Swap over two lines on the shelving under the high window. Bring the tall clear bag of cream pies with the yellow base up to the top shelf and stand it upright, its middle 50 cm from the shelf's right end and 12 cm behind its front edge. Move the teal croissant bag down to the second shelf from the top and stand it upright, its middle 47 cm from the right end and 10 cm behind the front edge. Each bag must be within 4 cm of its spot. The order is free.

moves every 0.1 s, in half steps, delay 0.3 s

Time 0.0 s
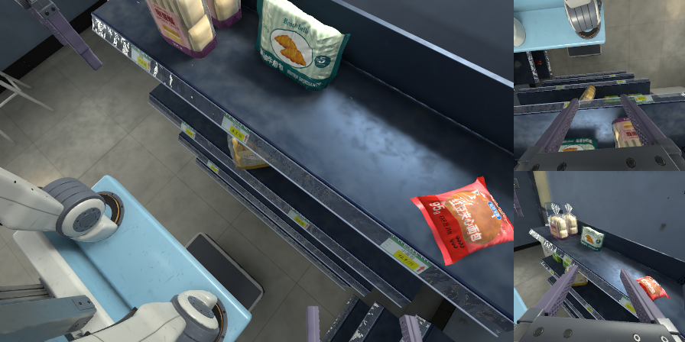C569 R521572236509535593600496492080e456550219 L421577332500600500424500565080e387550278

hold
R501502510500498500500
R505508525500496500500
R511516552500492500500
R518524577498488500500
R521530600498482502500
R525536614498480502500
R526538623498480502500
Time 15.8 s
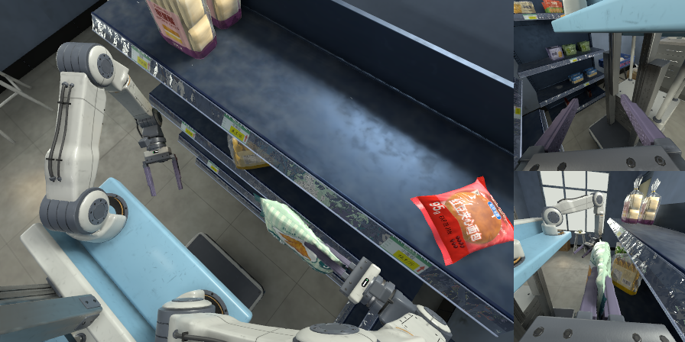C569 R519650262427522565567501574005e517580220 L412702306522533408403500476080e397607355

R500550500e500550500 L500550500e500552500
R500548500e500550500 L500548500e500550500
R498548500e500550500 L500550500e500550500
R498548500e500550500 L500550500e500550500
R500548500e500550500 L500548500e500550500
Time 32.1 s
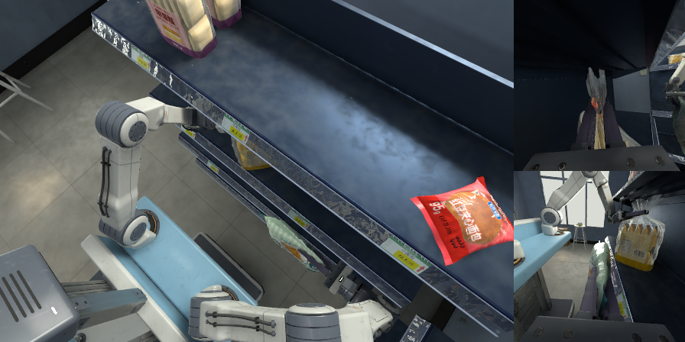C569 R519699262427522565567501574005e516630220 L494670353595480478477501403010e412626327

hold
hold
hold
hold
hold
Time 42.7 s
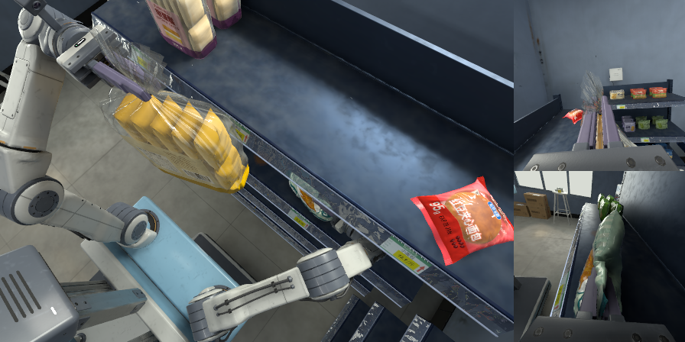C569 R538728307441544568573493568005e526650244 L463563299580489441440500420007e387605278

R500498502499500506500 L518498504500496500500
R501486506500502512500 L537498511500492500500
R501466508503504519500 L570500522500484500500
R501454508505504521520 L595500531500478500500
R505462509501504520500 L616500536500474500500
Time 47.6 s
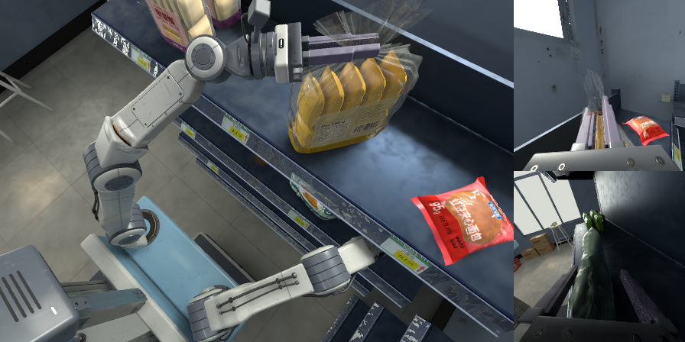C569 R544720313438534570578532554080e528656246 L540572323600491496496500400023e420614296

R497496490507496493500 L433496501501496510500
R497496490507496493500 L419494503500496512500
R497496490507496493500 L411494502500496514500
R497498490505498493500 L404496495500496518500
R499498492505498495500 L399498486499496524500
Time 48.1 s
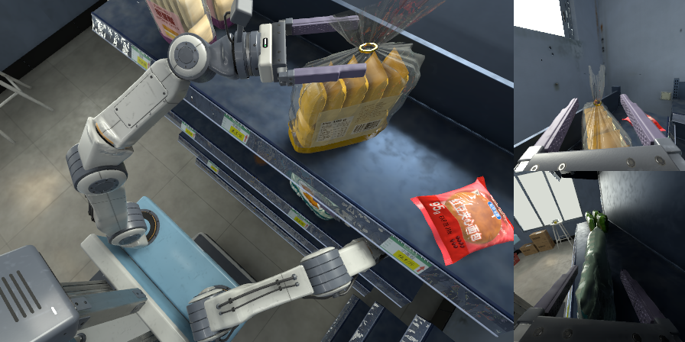C569 R543720311437534570578526557080e528655245 L533572323600494498498500400080e412611293

L395502473500498530500
L398506466499498534500
L414508466500500530500
L435506473501500524500
R500500500 L464504485500500514500
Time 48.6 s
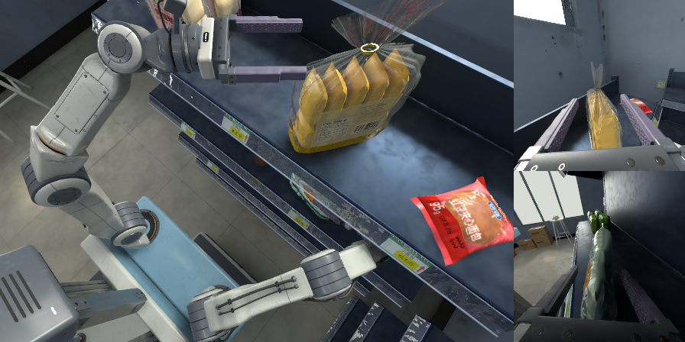C569 R543719309437534570578520559080e528654244 L511571321600510501501500400080e398606286

L485502492
hold
hold
hold
hold
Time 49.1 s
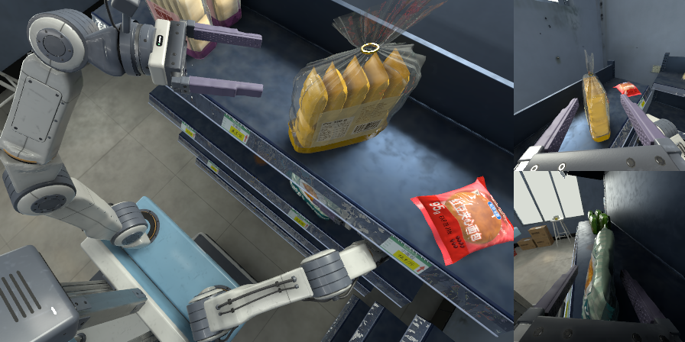C569 R543719309437534570578520560080e528654244 L498572316597525501501500400080e392606283

hold
hold
hold
hold
hold
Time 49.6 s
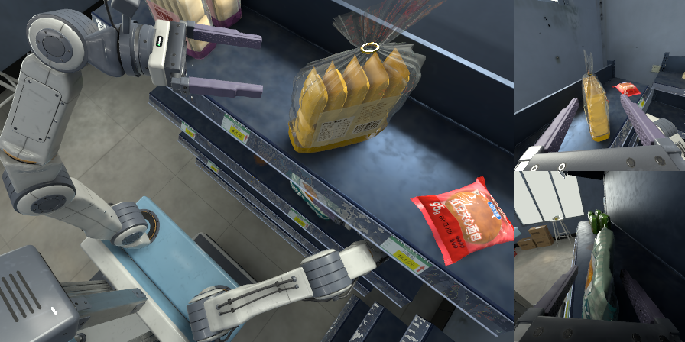C569 R543719309437534570578520560080e528654244 L498572316597526501501500400080e392606283

hold
hold
hold
hold
R505496495
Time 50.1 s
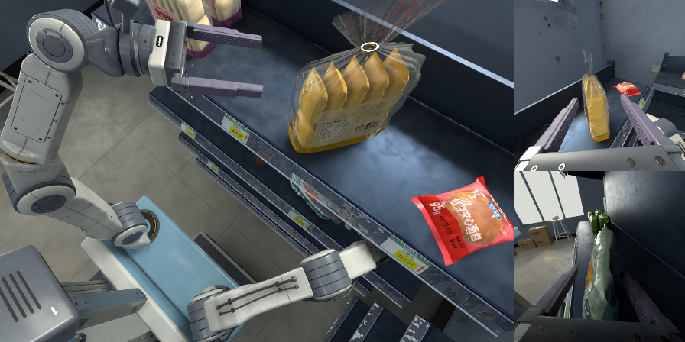C569 R543719309437534570578520560080e528654244 L498572316597525501501500400080e392606283

R514490488
R527480478
R537472469
R546466462
R548464458
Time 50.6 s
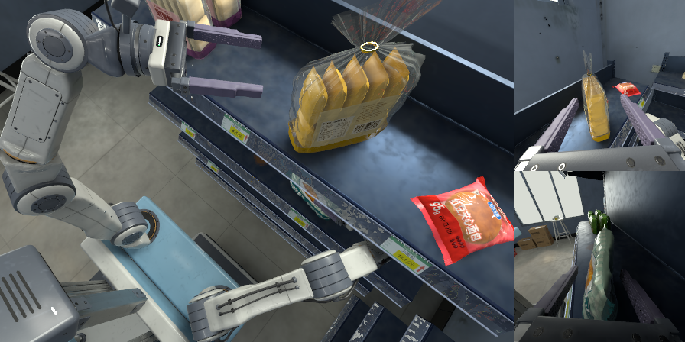C569 R545718307437534570578520560080e528654243 L498572316597525501501500400080e392606283

R550464456
R549462452500502500500
R544460443499506496500
R538458431499514492500
R532458416498522486500
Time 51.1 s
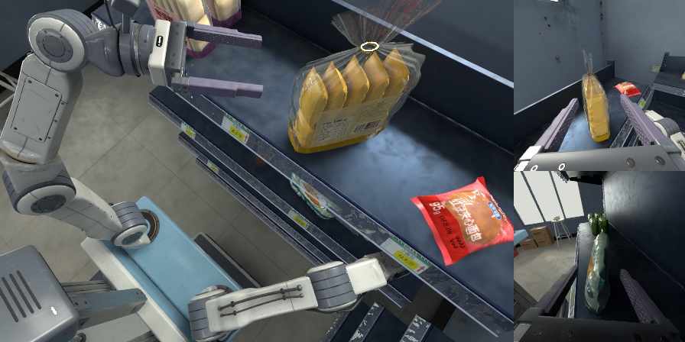C569 R555711298437534570578520560080e531656238 L498572316597525501501500400080e392606283

R526458401496530483500
R521456392495534479500
R518454387493536479500
R515456391493534479500
R514460399493532481500
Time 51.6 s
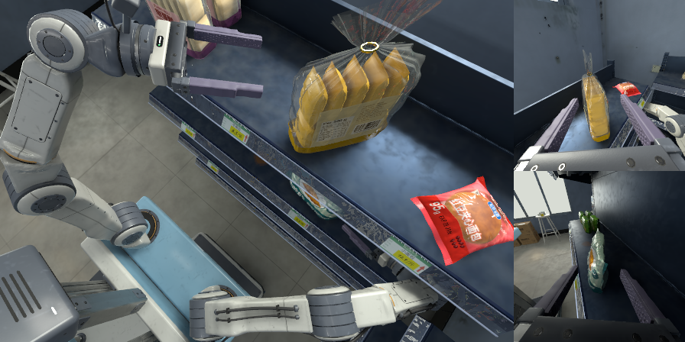C569 R563701280452540578588514546080e528647226 L498572316597525501501500400080e392606283

R511468419494524485500
R508476443497518490500
R504488470
R502496488498504498500
hold
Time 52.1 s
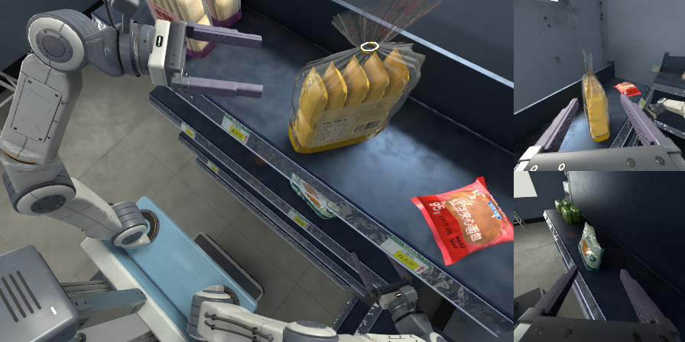C569 R566692258479549585597502523080e515629212 L498572316597525501501500400080e392606283

R500500500
hold
hold
hold
hold
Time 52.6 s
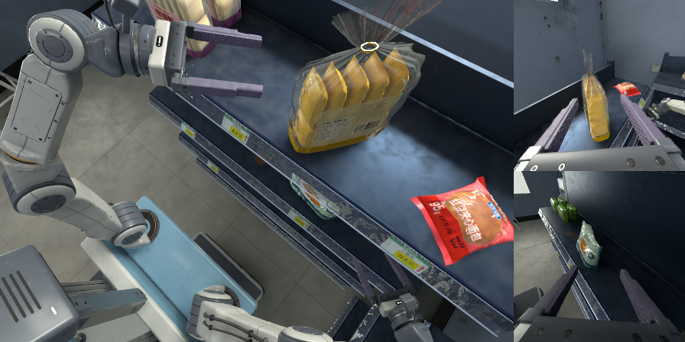C569 R566691255483550585598500520080e512627211 L498572316597525501501500400080e392606283

hold
hold
hold
hold
hold
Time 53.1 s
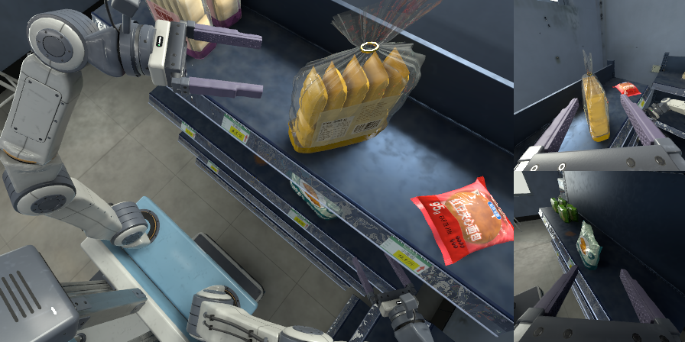C569 R566691255482550585598500520080e512627211 L498572316597525501501500400080e392606283

done
